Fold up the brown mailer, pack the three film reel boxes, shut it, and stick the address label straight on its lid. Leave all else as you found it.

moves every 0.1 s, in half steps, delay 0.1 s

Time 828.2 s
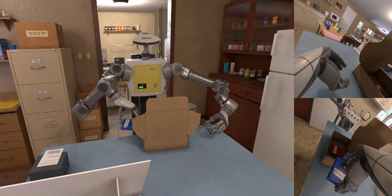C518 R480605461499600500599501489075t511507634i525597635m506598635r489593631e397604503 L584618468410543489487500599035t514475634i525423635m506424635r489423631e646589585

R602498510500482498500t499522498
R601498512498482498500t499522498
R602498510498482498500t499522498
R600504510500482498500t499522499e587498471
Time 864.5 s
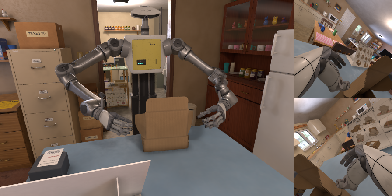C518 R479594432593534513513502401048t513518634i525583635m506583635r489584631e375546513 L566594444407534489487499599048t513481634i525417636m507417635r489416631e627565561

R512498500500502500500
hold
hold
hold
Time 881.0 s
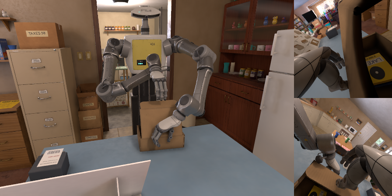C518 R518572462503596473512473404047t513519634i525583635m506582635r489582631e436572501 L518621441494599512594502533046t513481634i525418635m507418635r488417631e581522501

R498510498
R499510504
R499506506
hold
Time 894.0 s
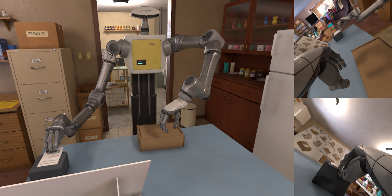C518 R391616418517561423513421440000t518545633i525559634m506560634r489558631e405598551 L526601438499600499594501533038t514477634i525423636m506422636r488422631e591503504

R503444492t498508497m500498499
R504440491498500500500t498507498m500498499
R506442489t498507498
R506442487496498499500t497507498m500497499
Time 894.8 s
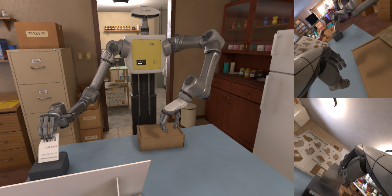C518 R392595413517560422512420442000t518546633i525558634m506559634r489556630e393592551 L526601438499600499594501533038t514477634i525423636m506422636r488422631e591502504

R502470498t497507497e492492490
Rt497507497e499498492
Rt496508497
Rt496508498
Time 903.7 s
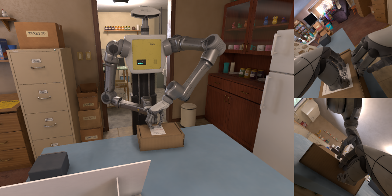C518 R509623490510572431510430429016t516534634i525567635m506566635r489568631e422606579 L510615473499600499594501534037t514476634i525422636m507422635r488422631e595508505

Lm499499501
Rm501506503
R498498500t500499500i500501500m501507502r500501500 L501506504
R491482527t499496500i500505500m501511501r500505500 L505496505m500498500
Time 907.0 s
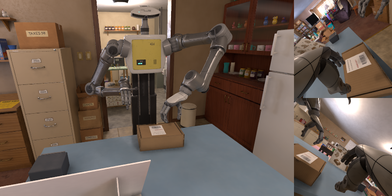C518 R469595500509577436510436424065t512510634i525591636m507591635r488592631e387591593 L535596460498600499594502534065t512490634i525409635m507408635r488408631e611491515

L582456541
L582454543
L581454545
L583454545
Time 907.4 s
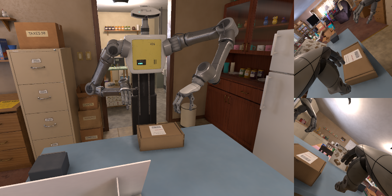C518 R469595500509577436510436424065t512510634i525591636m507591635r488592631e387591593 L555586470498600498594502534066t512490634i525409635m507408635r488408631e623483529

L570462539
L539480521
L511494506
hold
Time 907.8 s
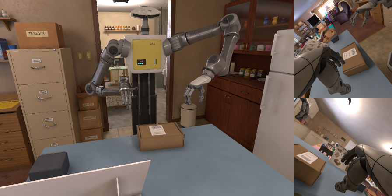C518 R469595500509577436511436424065t512510634i525591636m507591635r488592631e387591593 L564581475498600499594502534066t512490634i525409635m507408635r488408631e629479537

hold
hold
hold
L497496504
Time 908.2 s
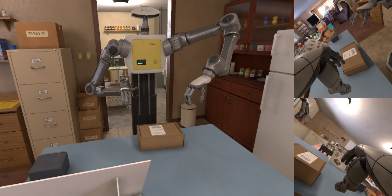C518 R469595500509577436510436424065t512510634i525591636m507591635r488592631e387591593 L564581475498600499594502534066t512490634i525409635m507408635r488408631e628478537

hold
L497498504
hold
hold
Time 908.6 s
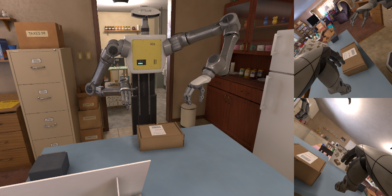C518 R469595500509577436510436424065t512510634i525591636m507591635r488592631e387591593 L564581475499600499594502534066t512490634i525409635m507408635r488408631e628478537

hold
hold
hold
hold
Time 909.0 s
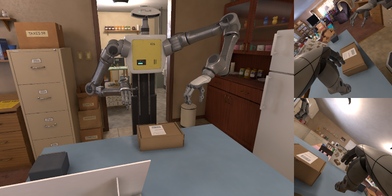C518 R469595500509577436510436424065t512510634i525591636m507591635r488592631e387591593 L564580475498600499594502534066t512490634i525409635m507408635r488408631e628478537

hold
hold
hold
hold
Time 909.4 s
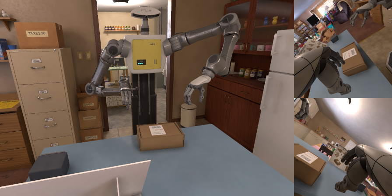C518 R469595500509577436510436424065t512510634i525591636m507591635r488592631e387591593 L564580475498600499594502534066t512490634i525409635m507408635r488408631e628478537

done
